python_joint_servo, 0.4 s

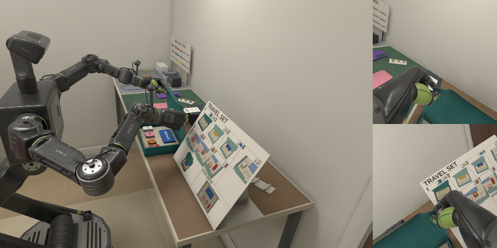R joints 82 50 -70 112 34 -60 132, 610 -137 197, 58 70 -43, 77 -63 2, 0, tips 14 42 124, 16 55 125, 6 44 66, -9 40 58, -21 40 53. L joints 108 53 -102 113 34 -52 150, 607 152 197, 60 -68 -43, -76 -65 -3, 0, tips 15 -39 124, 17 -52 126, 7 -44 66, -10 -40 59, -21 -39 54. Torso joints 305. Base. Camera 310 -1076 680, 28 84 -47, 96 -29 6
right.servo_j([1.437, 0.872, -1.222, 1.952, 0.587, -1.051, 2.310])
right.gripper.move(0.000)
right.move_thumb(0.014, 0.042, 0.124)
right.move_index(0.016, 0.055, 0.125)
right.move_middle(0.006, 0.044, 0.066)
right.move_ring(-0.009, 0.040, 0.058)
right.move_little(-0.021, 0.040, 0.053)
left.servo_j([1.880, 0.925, -1.777, 1.974, 0.588, -0.905, 2.612])
left.gripper.move(0.000)
left.move_thumb(0.015, -0.039, 0.124)
left.move_index(0.017, -0.052, 0.126)
left.move_middle(0.007, -0.044, 0.066)
left.move_ring(-0.010, -0.040, 0.059)
left.move_little(-0.021, -0.039, 0.054)
torso.move(0.305)
base.move(0.000, 0.000, 0.000)

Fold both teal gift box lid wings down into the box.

right.servo_j([1.476, 0.703, -1.275, 2.009, 0.405, -1.518, 2.570])
right.move_thumb(0.016, 0.052, 0.120)
right.move_index(0.018, 0.043, 0.120)
right.move_middle(0.006, 0.045, 0.063)
right.move_ring(-0.010, 0.041, 0.056)
right.move_little(-0.021, 0.041, 0.051)
left.servo_j([1.786, 0.752, -1.651, 2.024, 0.505, -1.429, 2.813])
left.move_thumb(0.016, -0.053, 0.120)
left.move_index(0.018, -0.039, 0.121)
left.move_middle(0.007, -0.044, 0.063)
left.move_ring(-0.010, -0.041, 0.058)
left.move_little(-0.021, -0.040, 0.052)
